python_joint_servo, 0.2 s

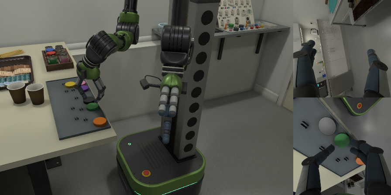R joints -56 19 86 -41 -103 -97, 416 148 811, -1 0 -100, -79 61 1, 38, tips 0 -28 145, 12 27 147, -12 28 147. L joints 58 -9 134 0 -102 0, 323 600 952, 48 75 -46, -25 -38 -89, 126, tips 0 75 145, 12 -74 147, -12 -74 147. Torso joints 588. Base. Camera 573 1020 1306, -36 -79 -50, -91 41 3
right.servo_j([-0.970, 0.327, 1.497, -0.712, -1.801, -1.696])
right.gripper.move(0.038)
right.move_thumb(0.000, -0.028, 0.145)
right.move_index(0.012, 0.027, 0.147)
right.move_middle(-0.012, 0.028, 0.147)
left.servo_j([1.005, -0.158, 2.334, 0.003, -1.775, -0.005])
left.gripper.move(0.126)
left.move_thumb(0.000, 0.075, 0.145)
left.move_index(0.012, -0.074, 0.147)
left.move_middle(-0.012, -0.074, 0.147)
torso.move(0.588)
base.move(0.000, 0.000, 0.000)

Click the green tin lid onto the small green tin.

right.servo_j([-0.971, 0.321, 1.482, -0.710, -1.785, -1.682])
right.gripper.move(0.039)
right.move_thumb(0.000, -0.029, 0.146)
right.move_index(0.012, 0.028, 0.147)
